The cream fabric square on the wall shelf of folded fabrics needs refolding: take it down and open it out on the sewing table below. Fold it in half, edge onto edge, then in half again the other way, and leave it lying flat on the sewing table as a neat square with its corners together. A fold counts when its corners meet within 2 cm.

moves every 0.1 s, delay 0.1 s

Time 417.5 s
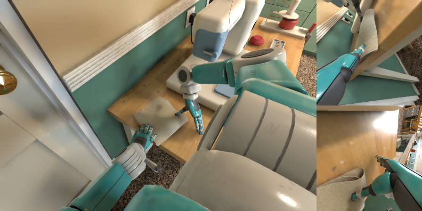C552 R521619327453586479577528442063t509495582i517593567m502597572r489592568l476580558e545551308 L487628307494599516475514404020t537432549i517405564m503399567r488405565l474419556e465570241 E445552

R504500495
R503500495t500501500
Rt500499500
hold
hold
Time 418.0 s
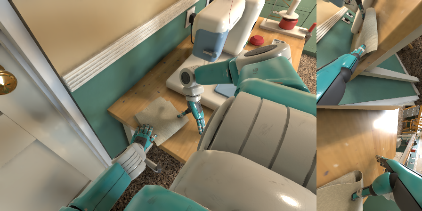C552 R523619325453586480577528442063t509495582i517593567m502597572r489592568l476580558e546550308 L487628307494599516475514404020t537432549i517405564m503399567r488405565l474419556e465570241 E445552

R501500498499500492500t500501500
R501502498498500486500
R499501499499500487500
R497500501500500492500t500499500
R497500502500499495500
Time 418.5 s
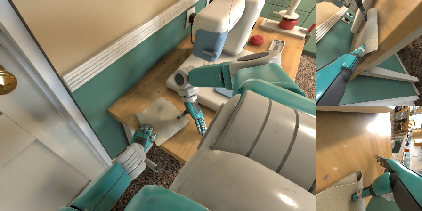C552 R523620325466591478580516442063t509494581i517593567m502597572r489592568l476580558e543554308 L487628307494599516475514404020t537432549i517405564m503399567r488405565l474419556e465570241 E445552

R498500501500499496500t500499500
R498500501500500496500t500501500
R498500501501500496500t500502501
R498499500
Rt500501500
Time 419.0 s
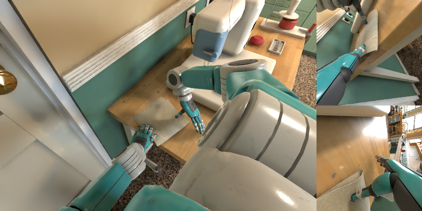C552 R522621327474594478581509443063t509494582i517593567m502597572r489592568l476580558e539557308 L487628307494599516475514404020t537432549i517405564m503399567r488405565l474419556e465570241 E445552

Rt500501500
hold
R501499499t500499500
R500499500
R499500501500500499500
R498500501t500501500
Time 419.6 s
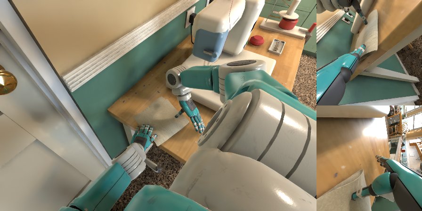C552 R522621327474594478582509443063t509495582i517593567m502597572r489592568l476580558e539557309 L487628307494599516475514404020t537432549i517405564m503399567r488405565l474419556e465570241 E445552

R498499501500500499500t500501500
R498499501501500499500
R499499501501500498500t500499500
R499499502
R499499502
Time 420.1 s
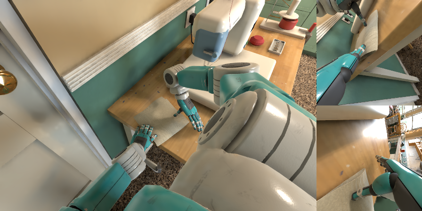C552 R521621329477595478582507443063t509495582i517593567m502597572r489592568l476580558e536559309 L487628307494599516475514404020t537432549i517405564m503399567r488405565l474419556e465570241 E445552

R498499501t500501500
R498499501501500499500
Rt500501500
Rt500499500
hold
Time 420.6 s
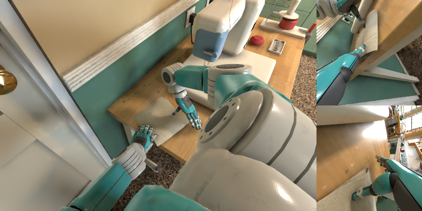C552 R520621331478595479582506443063t509495582i517593567m502597572r489592568l476580558e534560309 L487628307494599516475514404020t537432549i517405564m503399567r488405565l474419556e465570241 E445552

hold
R501500498t501500500
R500501498t500501500
R499501499t500501500
R498500501t500500499
R497499502501499499500t500499500
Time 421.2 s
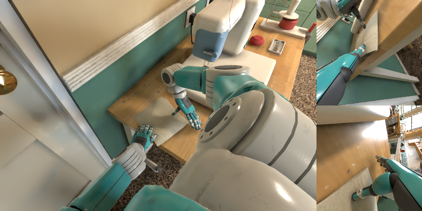C552 R520622331478595479582506443063t509495582i517593567m502597572r489592568l476580558e533560309 L487628307494599516475514404020t537432549i517405564m503399567r488405565l474419556e465570241 E445552

R497498502t501498500
R497498501
R498499501501499500500t501500500
Rt500502500
hold
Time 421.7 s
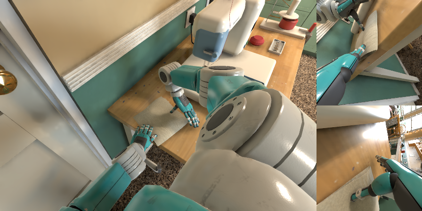C552 R518622333479596480583506444063t509494582i517593567m502597572r489592568l476580558e530561309 L487628307494599516475514404020t537432549i517405564m503399567r488405565l474419556e465570241 E445552

Rt499500500
Rt500498500
hold
R499498499t501500500
R499498500t500501500
R499499501501499499500
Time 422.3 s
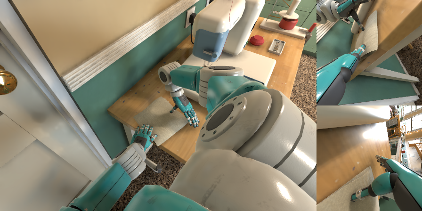C552 R518622333479596480583506444063t509494582i517593567m502597572r489592568l476580558e530561310 L487628307494599516475514404020t537432549i517405564m503399567r488405565l474419556e465570241 E445552

R498499501
R498498501t500499500
R499498500501499500500
Rt500499500
R500499498t500501500
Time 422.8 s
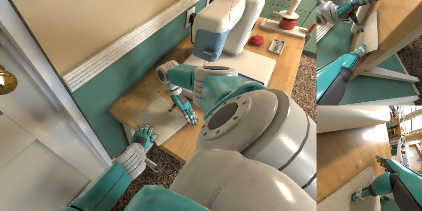C552 R517622335480596481583506445063t509494582i517593567m502597572r489592568l476580558e527561310 L487628307494599516475514404020t537432549i517405564m503399567r488405565l474419556e465570241 E445552

hold
hold
R501495498t500499500
R501493497
R503491496
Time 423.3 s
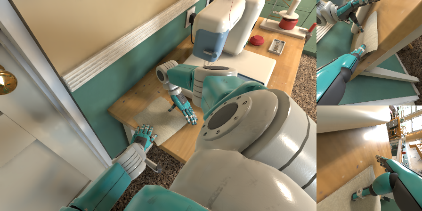C552 R517621335480596481584507446063t509495582i517593567m502597572r489592568l476580558e527561310 L487628307494599516475514404020t537432549i517405564m503399567r488405565l474419556e465570241 E445552

R505489495500500502500t500501500
R509486493499500504500
R511485492498500505500
R508489493499500504500t500499500
hold
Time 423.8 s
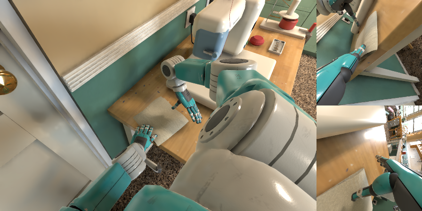C552 R520616333476595480584510446063t509495582i517593567m502597572r489592568l476580558e536557310 L487628307494599516475514404020t537432549i517405564m503399567r488405565l474419556e465570241 E445552

Rt500499500
Rt500501500
R500498498
R499495500500499502500 L501496497
R498493502501497503500t500499500 L501493497
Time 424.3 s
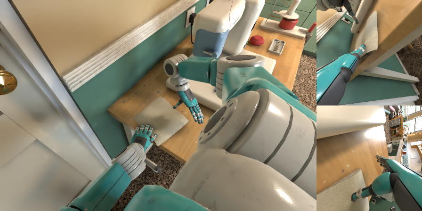C552 R520615333474594479583511446063t509494582i517593567m502597572r489592568l476580558e538555310 L487628307494599516475514404020t537432549i517405564m503399567r488405565l474419556e465570241 E445552

R498492503502496504500 L500492497
R497491504502497504500 L500492497
R497491503501497504500t500501500 L499488495e492501496
R497491503501497504500 L497484493e488503492
R497492503501496504500 L493482489e484504488
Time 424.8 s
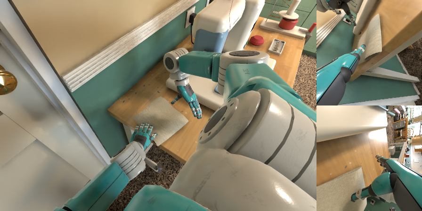C552 R519611335469593480585517451063t509494582i517593567m502597572r489592568l476580558e538553311 L486624306494599516475514404020t537432549i517405564m503399567r488405565l474419556e461570239 E445552

R497492503501497504500t500499500 L491480485e481505485
R497491503502497504500 L488480480e480507480
R497491503502497504500t500499500 L485480477e479505478
R497491503501497504500t500501500 L484479475e478500479
R498492503501497503500 L485481477
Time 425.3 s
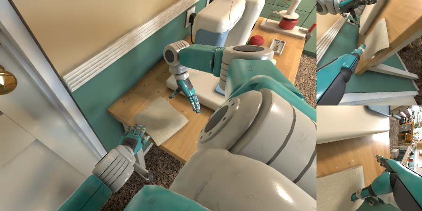C552 R517607338464591480587525457063t509494582i517593567m502597572r489592568l476580558e539551311 L481614298494599516475514404020t537432549i517405564m503399567r488405565l474419556e451573230 E445552

R499495501501498502500 L491488485
Rt500499500
hold
L501499499
R500499498500498500500t501506500i499490509m500485508r502484510l503494506
